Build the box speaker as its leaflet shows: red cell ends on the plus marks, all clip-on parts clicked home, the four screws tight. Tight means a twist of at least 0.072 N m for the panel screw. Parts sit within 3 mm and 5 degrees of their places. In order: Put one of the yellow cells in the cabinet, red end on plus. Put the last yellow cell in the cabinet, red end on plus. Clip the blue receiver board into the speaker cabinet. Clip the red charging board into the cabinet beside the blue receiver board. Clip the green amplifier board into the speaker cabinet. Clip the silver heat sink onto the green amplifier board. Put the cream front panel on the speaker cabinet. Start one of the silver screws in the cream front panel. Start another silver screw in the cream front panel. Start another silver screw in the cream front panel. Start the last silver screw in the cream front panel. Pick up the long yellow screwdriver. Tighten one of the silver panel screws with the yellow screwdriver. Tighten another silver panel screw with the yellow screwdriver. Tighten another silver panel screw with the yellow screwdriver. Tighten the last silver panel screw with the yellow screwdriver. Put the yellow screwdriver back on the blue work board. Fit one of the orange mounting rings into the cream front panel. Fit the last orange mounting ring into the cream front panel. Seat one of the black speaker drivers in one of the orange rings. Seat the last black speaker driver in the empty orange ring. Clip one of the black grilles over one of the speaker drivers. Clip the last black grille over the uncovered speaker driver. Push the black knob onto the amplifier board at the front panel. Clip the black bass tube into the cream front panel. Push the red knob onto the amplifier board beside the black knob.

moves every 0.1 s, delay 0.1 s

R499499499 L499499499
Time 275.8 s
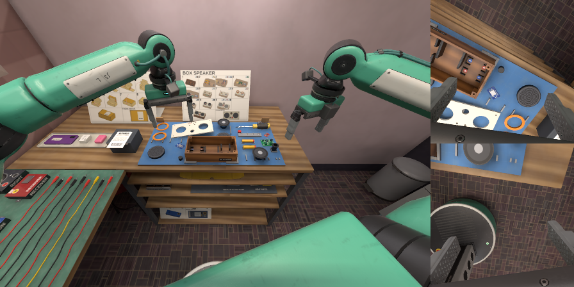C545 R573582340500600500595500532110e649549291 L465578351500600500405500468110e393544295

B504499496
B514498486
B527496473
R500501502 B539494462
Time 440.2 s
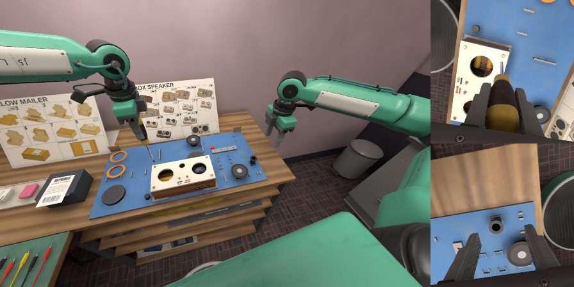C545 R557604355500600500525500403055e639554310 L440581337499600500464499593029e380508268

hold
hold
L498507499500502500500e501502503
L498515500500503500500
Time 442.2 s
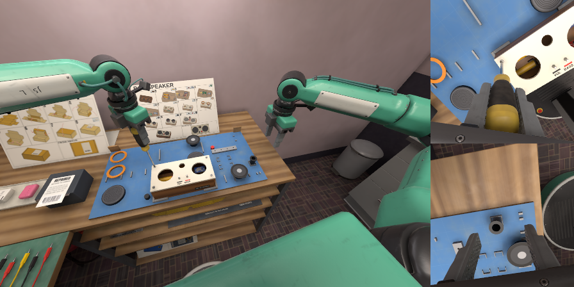C545 R557604355500600500525500403055e638554310 L440588338501600501573500432029e371530274

L498504498500560500500e498514504
L498504498499560500500e499513504
L498504499499560500500e500513505
L499504498500556500500e500511504
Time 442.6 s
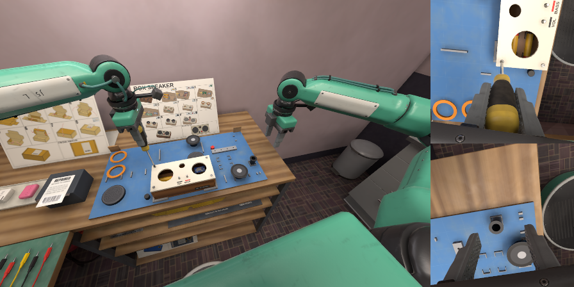C545 R557604355500600500525500403055e638554310 L440588338501600500505500400029e371533274

L499504498500536500500e500508503
L499504498500514500500
hold
hold
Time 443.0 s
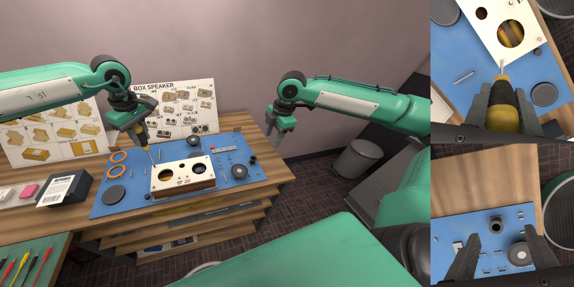C545 R557604355500600500525500403055e638554310 L440588338501600500454501411029e370536275

L499496499499501500500
L499490499499499500500
L499490498500479500500
L499494498500457500500
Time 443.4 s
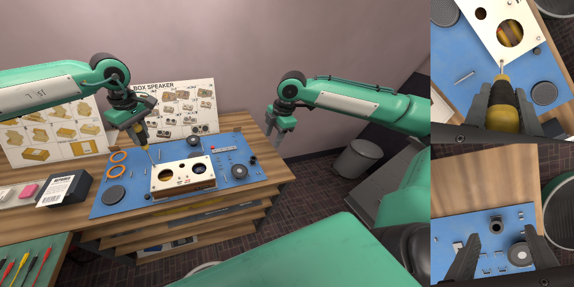C545 R557604355500600500525500403055e639554310 L440586338501600499456500410029e371534274

L499498498500445500500e502490498
L499499499500444500500
L500499499500444500500
L499499499500444500500e503489498
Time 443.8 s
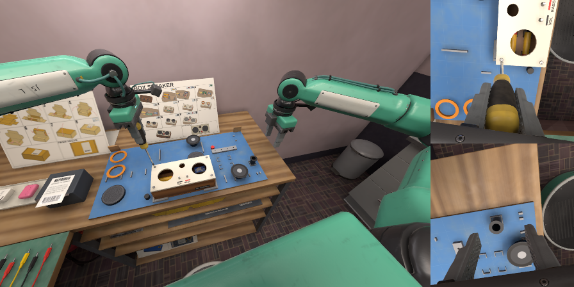C545 R557604355500600500525500403055e639554310 L440585338502600500534500406029e371530273

L499499499500444500500
L499499498500444500500
L499499498500443501500
L500500499500443501500e506486499
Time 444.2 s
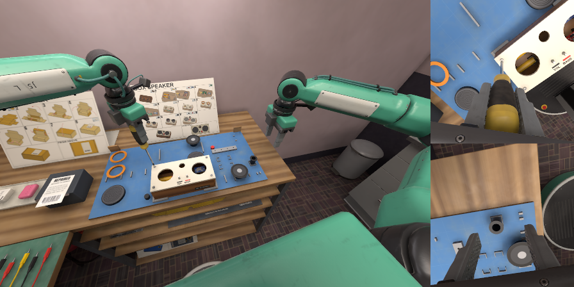C545 R557604355500600500525500403055e639554310 L440585338501600501588499453029e372526272

L500500499500443500500
L499499499500443500500
L499499499500443500500e507486499
L499499499500444500500
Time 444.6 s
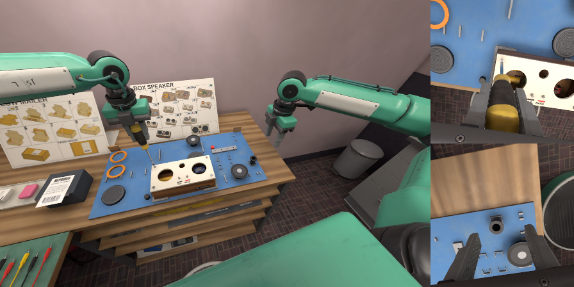C545 R557604355500600500525500403055e639554310 L439586338500600501590500544029e375519271

L499499498500443500500
L499500498499447500500
L499505498499466500500
L500510499500492500500
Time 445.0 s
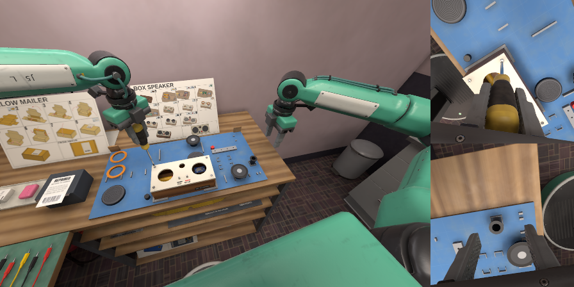C545 R557604355500600500525500403055e638554310 L439586338499600500532500595029e377515271

L500508499500521500500e499507504
L499505498500543500500e496511503
L498504498500554500500
L498504499500556500500
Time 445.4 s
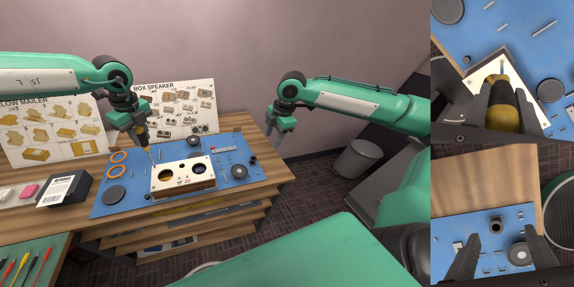C545 R557604355500600500525500403055e638554310 L440588338499600502565499576029e375518272

L499504499500556500500
L499504499500555500500
L499504498500556500500e495514503
L498504498500557499500e496513503
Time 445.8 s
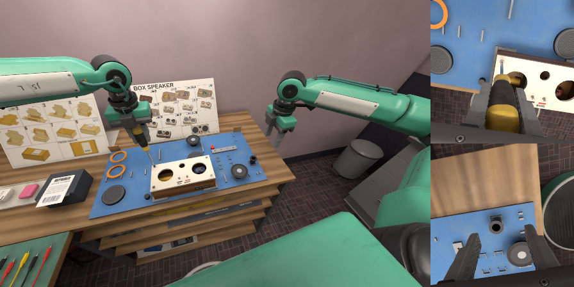C545 R557604355500600500525500403055e638554310 L440588338500600502599500515029e373523273

L498504498500556500500
L499504498500556500500
L499504499500556500500
L499504499500557500500e498514504
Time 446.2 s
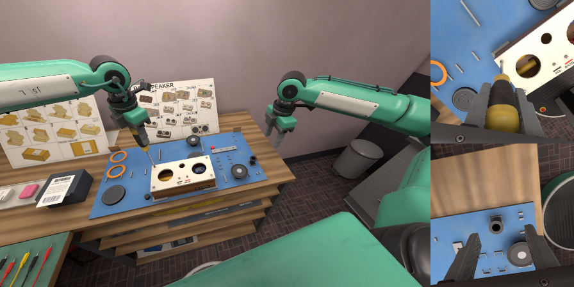C545 R557604355500600500525500403055e638554310 L440588338501600501572500431029e371530274

L498504498500556500500e498512503
L498504498500555500500e498512503
L498504498500556500500e499513504
L499504499500557500500e499513504
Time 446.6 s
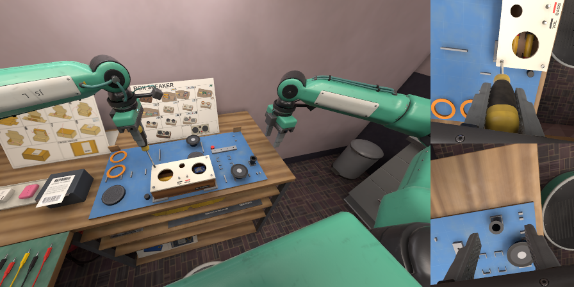C545 R557604355500600500525500403055e638554310 L440588338501600500498500400029e371534275

L499504499500556500500e500511504
L499504499500557500500
L498504498500557500500
L498504498500556500500
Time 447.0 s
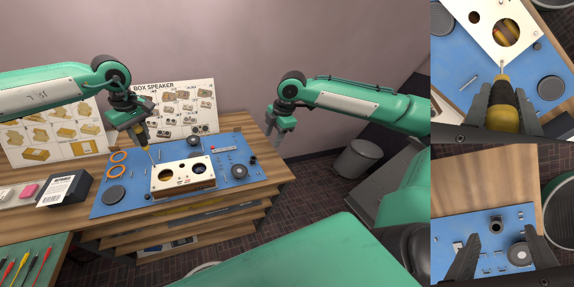C545 R557604355500600500525500403055e638554310 L440588338501600499425500434029e370537276

L498504498500555500500e500510503
L498504499500556500500e501507503
L499504499500556500500
L499504499500553500500
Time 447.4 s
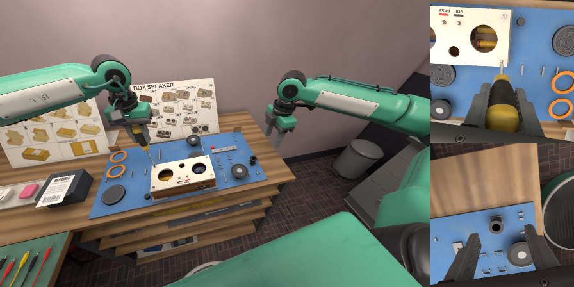C545 R557604355500600500525500403055e638554310 L439588338500600499400500509029e370540277

L499504498500534500500
hold
hold
hold
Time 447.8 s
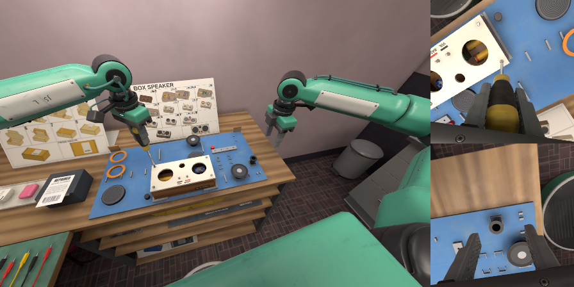C545 R557604355500600500525500403055e638554310 L440588338499600500411500546029e370542277

L499497499499502500500
L499490499499500500500
L499490498500480500500
L499494498501458500500e500492498
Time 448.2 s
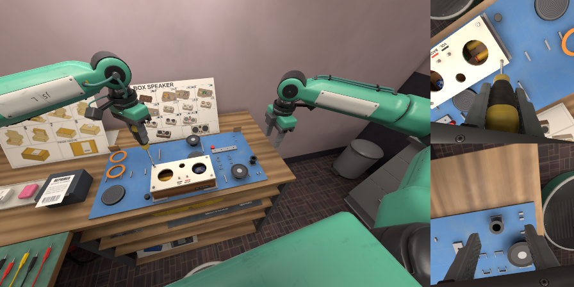C545 R557604355500600500525500403055e639554310 L440586338500600499410500544029e371541277

L499498498500447500500e501490498
L499499498500445500500
L500500499500444500500
L500499499500445500500
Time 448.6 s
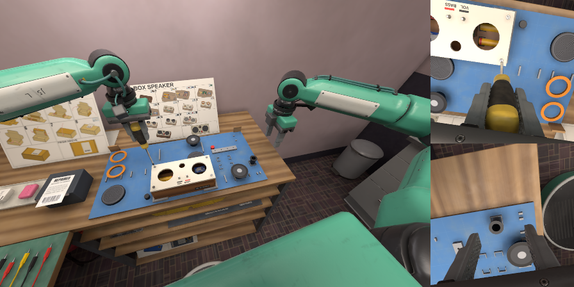C545 R557604355500600500525500403055e639554310 L439585338500600499405500468029e371537276

L499499499500445500500e501491498
L499499498500445500500
L499499498500445500500
L500499499500445500500e502490498
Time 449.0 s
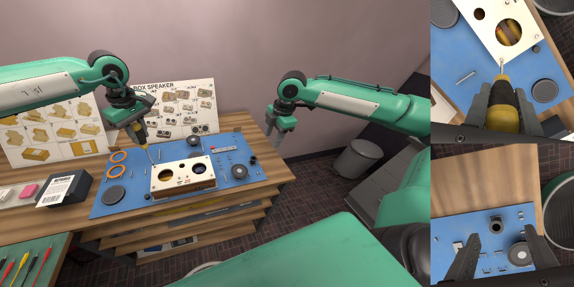C545 R557604355500600500525500403055e639554310 L440586338501600500469500405029e371533274

L500499499500445500500
L500499499500444500500
L499499499500444500500
L499499499500444500500e503489498
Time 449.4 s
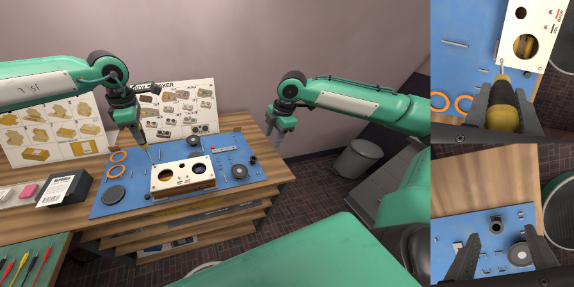C545 R557604355500600500525500403055e639554310 L440586338501600500539500408029e371530273

L499500498500445500500
L499499498500445500500
L499499499500445500500e506487499
L499499499500445500500
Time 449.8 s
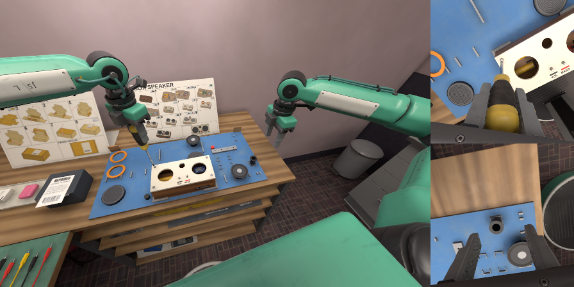C545 R557604355500600500525500403055e639554310 L439586338501600501594499466029e372525272

L500499499500445501500
L500499498499445500500e508487500
L499499499500444500500
L498499499500445500500
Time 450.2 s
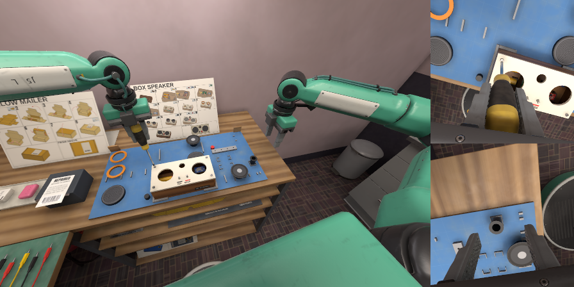C545 R557604355500600500525500403055e639554310 L440586338500600501589499546029e375519271

L499499498500445500500
L499500498500448500500e510485500
L500505499500467500500
L500510499500492500500
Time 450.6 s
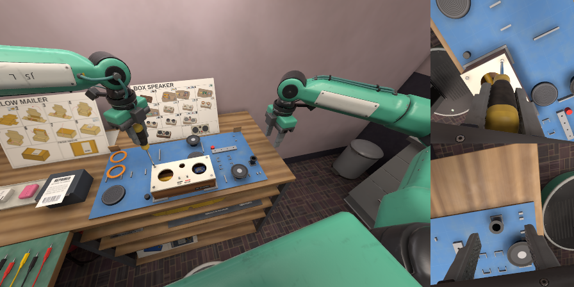C545 R557604355500600500525500403055e639554310 L439587338499600501532499595029e378513270

L499509498500521500500
L499506499500543500500
L499505499499554500500
L499505499500555500500
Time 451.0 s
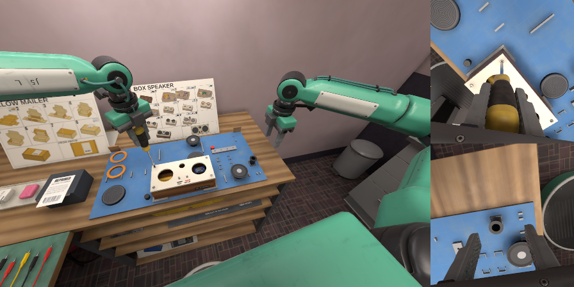C545 R557604355500600500525500403055e638554310 L440588338499600501572500569029e376517272

L498505498500556499500e493517503
L498505498500556499500e494516503
L499505498500557500500e495516504
L499505498500557500500e496516505
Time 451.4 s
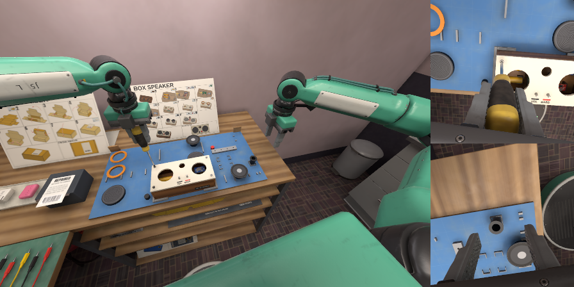C545 R557604355500600500525500403055e638554310 L440588338501600502600499505029e374521272

L499505498500556500500e496516504
L499505498500556500500e496516504
L499505499500557500500e497516505
L498505499500556500500e498515505
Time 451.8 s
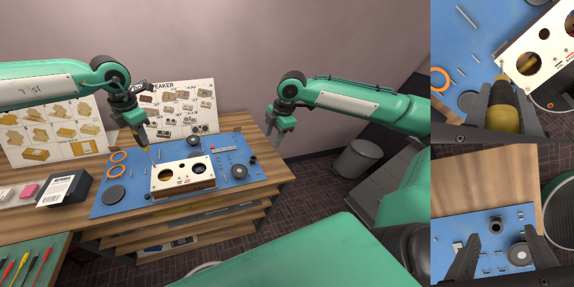C545 R557604355500600500525500403055e638554310 L440588338501600501564500423029e372528273

L498505499500555500500e497515504
L498505498500556500500e498514504
L498505498500556500500e498512503
L498505498500556500500
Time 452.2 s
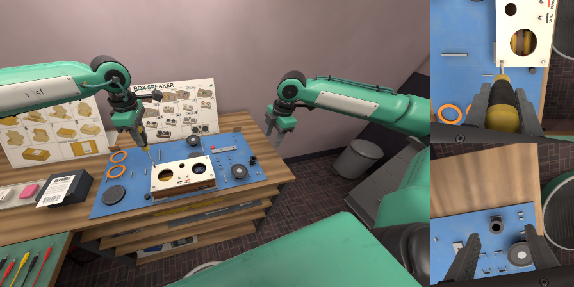C545 R557604355500600500525500403055e638554310 L440588338501600500488500401029e371532274

L499505499500556500500
L499505499500556500500
L499505499500556500500e500511504
L498505498500556500500e500509503
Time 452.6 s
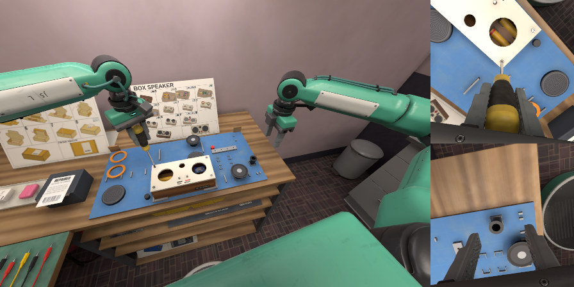C545 R557604355500600500525500403055e638554310 L440588338501600499426500433029e371536275

L498505498500556500500e500510503
L498505499500556500500e499513503
L499505499500556500500e499513503
L499505499500552500500e500510503
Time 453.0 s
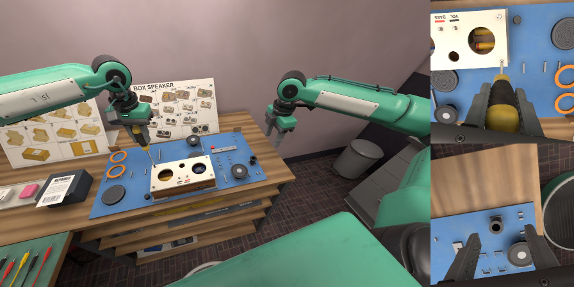C545 R557604355500600500525500403055e638554310 L439588338500600499402500519029e370540277

L499505499500533500500e500507502
L499505498500514500500e500504501
hold
hold
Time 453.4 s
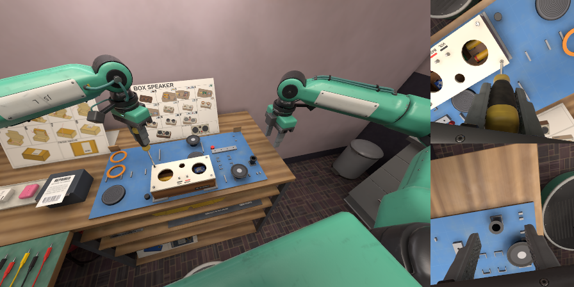C545 R557604355500600500525500403055e638554310 L440588338499600500412499547029e370540277

L498498499499502499500
L498491499499499499500
L499490498500480500500
L500494497500458501500
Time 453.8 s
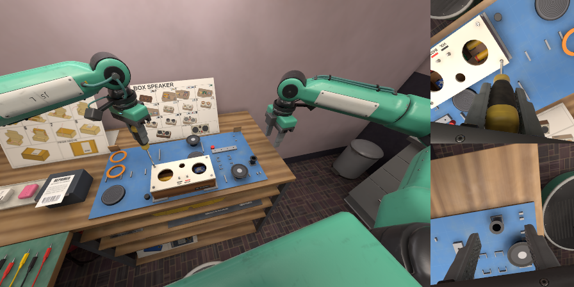C545 R557604355500600500525500403055e639554310 L439586338500600499407500536029e371539276

L500499498500447500500e501493499
L500499499500445500500
L499499499500445500500
L499499499500444500500e501491498
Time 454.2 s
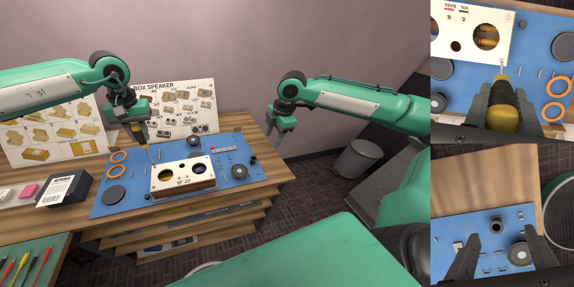C545 R557604355500600500525500403055e639554310 L440586338500600499405500469029e371537276

L500499499500444500500
L500499498500444500500
L500500498500445500500e502491498
L499499499500445500500
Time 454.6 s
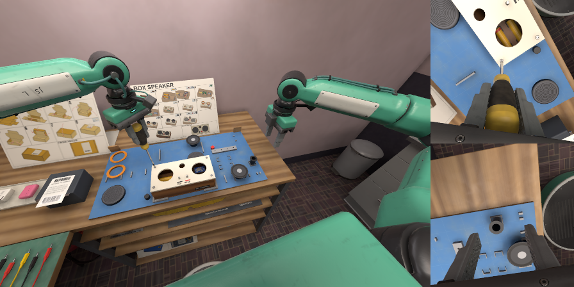C545 R557604355500600500525500403055e639554310 L440586338501600499459500409029e371533274

L499499499500444500500
L499499499500444500500e503489498
L499499499500445500500
L500499499500445500500
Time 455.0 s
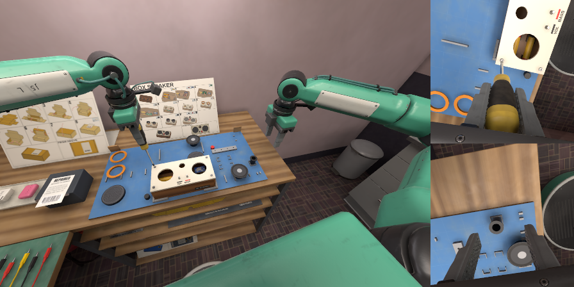C545 R557604355500600500525500403055e639554310 L440586338502600500548500412029e372527273

L500499498500444500500
L499499498500444500500e505486498
L499499499500445500500
L499499499500445500500
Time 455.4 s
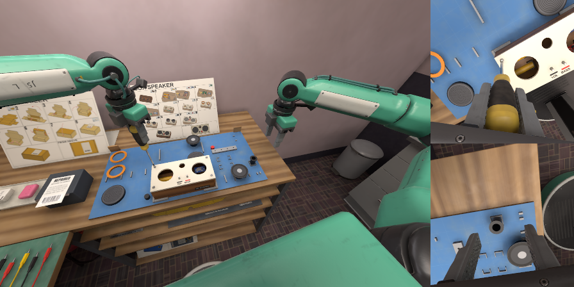C545 R557604355500600500525500403055e639554310 L440586338501600502597499476029e373522271

L499500499499445500500
L499499499499444500500e509485499
L499499499500444501500
L499498498500444501500
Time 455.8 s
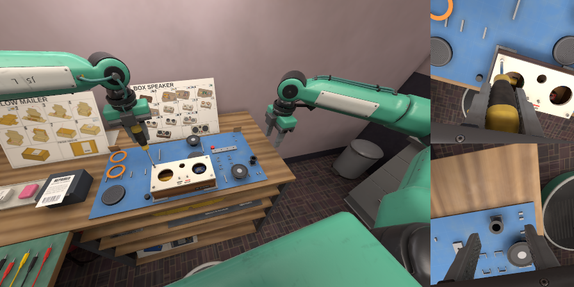C545 R557604355500600500525500403055e639554310 L439586338500600501584499555029e377515270

L500499498500445500500
L499501498500448500500e510486500
L499506499500467500500
L500510499500492500500
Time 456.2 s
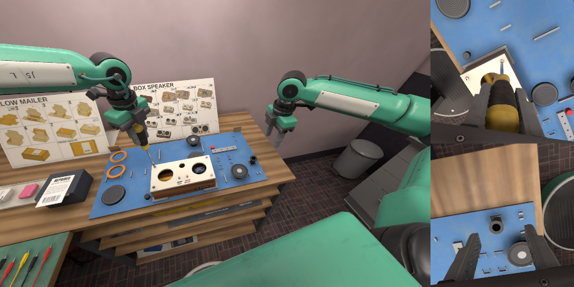C545 R557604355500600500525500403055e638554310 L439588338499600501530499595029e380510270

L499508499500521500500
L499507498500543500500
L498506499500553499500
L499506499499556500500e492519505
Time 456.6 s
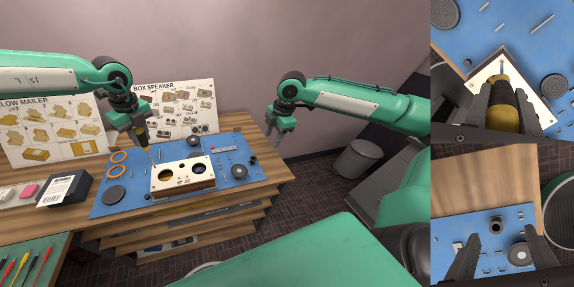C545 R557604355500600500525500403055e638554310 L439588338500600502572499569029e377515271

L499506499500556500500e493517504
L499506498500556500500e494517504
L499506498500556500500e494517504
L498506498500556500500e494517504
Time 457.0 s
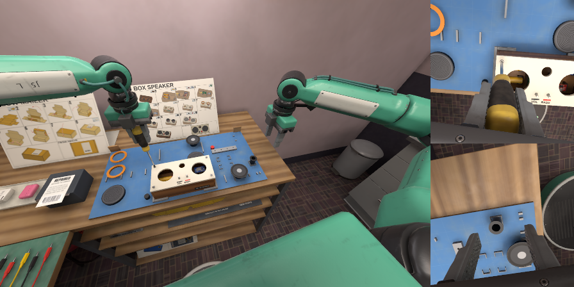C545 R557604355500600500525500403055e638554310 L440588338500600502600500505029e375519272

L498506498500557499500e494517504
L498506498500556499500
L499506499500556500500
L499506499500556500500
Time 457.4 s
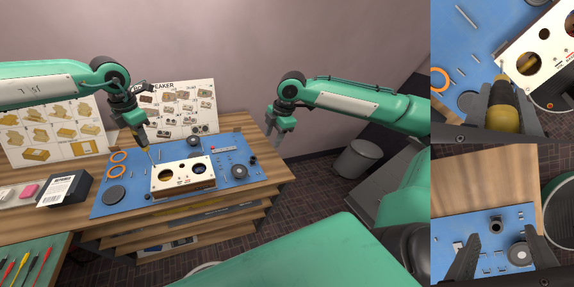C545 R557604355500600500525500403055e638554310 L440589338501600501564500424029e372527273

L499506499500556500500e498514504
L499506498500556500500e498514504
L499506498500556500500e498514504
L498506498500557499500e497514503
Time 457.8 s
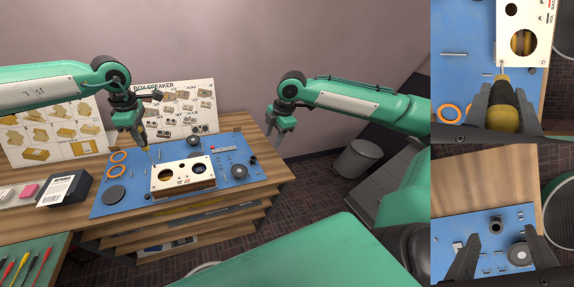C545 R557604355500600500525500403055e638554310 L440588338501600500488500401029e371531274

L498506499500556499500e498513503
L499506499500556500500e499513504
L499506498500556500500e499513504
L499506498500557500500e498513503
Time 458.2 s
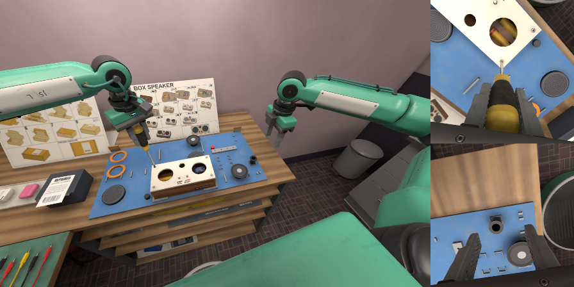C545 R557604355500600500525500403055e638554310 L440588338501600499426500432029e371534275

L498506498500557499500e499512503
L498506499500557499500
L499506499500556500500
L499506499500552500500
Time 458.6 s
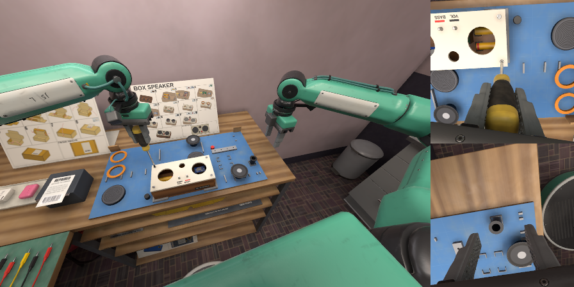C545 R557604355500600500525500403055e638554310 L440588338500600499402500519029e371539276

L499506498500533500500
L499506498500513500500
hold
hold
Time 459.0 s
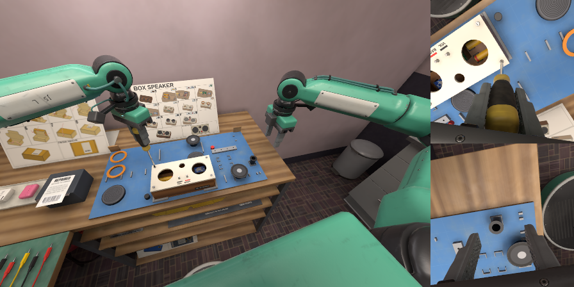C545 R557604355500600500525500403055e638554310 L440588338499600500411499546029e370540277

L499498499499503499500
L499491499499500499500
L499490499500480500500e502490499
L500494497501458500500e501489498
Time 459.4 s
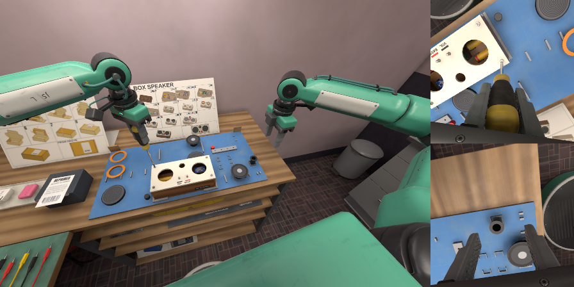C545 R557604355500600500525500403055e639554309 L440586338500600499407500536029e371538276

L500498497501447500500e500493498
L499499498500445500500
L499499499500445500500e502492499
L499499499500444500500
